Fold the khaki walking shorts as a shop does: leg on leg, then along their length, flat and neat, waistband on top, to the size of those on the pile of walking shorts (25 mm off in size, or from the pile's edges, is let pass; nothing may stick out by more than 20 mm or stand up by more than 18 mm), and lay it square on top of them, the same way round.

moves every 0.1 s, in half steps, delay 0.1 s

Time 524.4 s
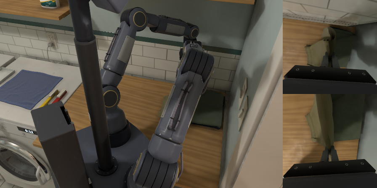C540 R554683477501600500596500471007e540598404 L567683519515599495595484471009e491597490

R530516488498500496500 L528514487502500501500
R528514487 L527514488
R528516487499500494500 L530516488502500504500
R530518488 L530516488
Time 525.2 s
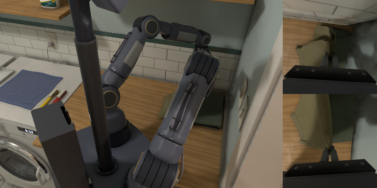C540 R566691473505600498595495470007e544601404 L579691516512599497595488471009e503605489

R517510491500500497500 L515510491500502503500
R511506493 L511504493
R507502495 L508502493
R504500495
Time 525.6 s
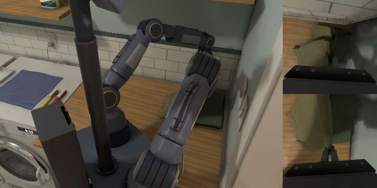C540 R569693472506600498595493471007e546602404 L582693515510599497595489471009e507608488

hold
L500498497
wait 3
R504498495 L504496495
R511498493500500497500 L511498493
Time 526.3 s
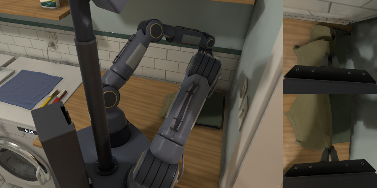C540 R570693472506600498595493471007e546602404 L583693514510599497595489471009e508609488

R517498491 L519498492502498501500
R523500490500500497500 L523500490
R526502490500500497500 L524502489
R524506489500500497500 L524504489
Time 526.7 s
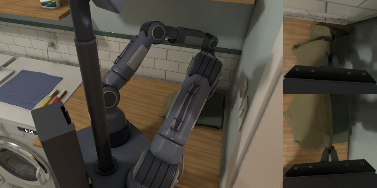C540 R572693471507600498595492471007e547603404 L585694514510600497595490471009e511611487

R520510491500500497500 L522508492
R519516489500500497500 L519514492
R516520492500500497500 L516520492
R513522493500500497500 L513520493
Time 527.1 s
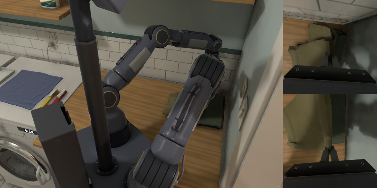C540 R578696470509600497595491471007e549604404 L591696512509600497595490472009e515615486

R513522493 L513520493
R513520493 L512522494
R512520492 L511522493
R511520493 L509520495
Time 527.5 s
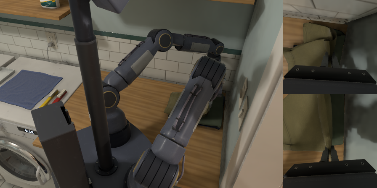C540 R581701469510599497595490471007e551606404 L594701511510600497595490471009e518619485

R508516493 L507514495
R507512495 L507512495
R505508497 L504508495
R502506497 L502504497
